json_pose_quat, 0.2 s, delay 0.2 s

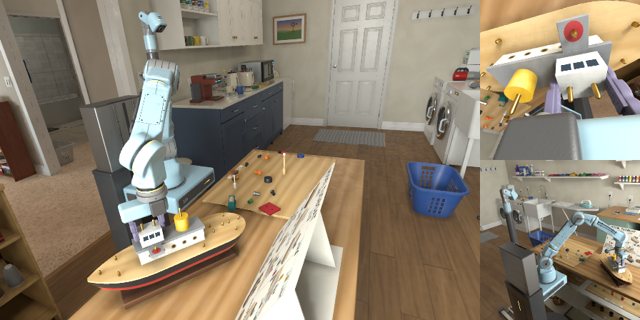R 410 -431 993, 0 1 -100, -58 -82 -1, 51. Base. Camera 840 -836 1390, -40 83 -39, 91 41 -6
{"arm": {"position": [0.410, -0.431, 0.993], "rotation": [0.004, -0.953, 0.303, 0.003], "gripper": 0.051}, "base": [0.000, 0.000, 0.000]}

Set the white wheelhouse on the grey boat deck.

{"arm": {"position": [0.410, -0.430, 0.993], "rotation": [0.005, -0.953, 0.303, 0.002], "gripper": 0.061}}
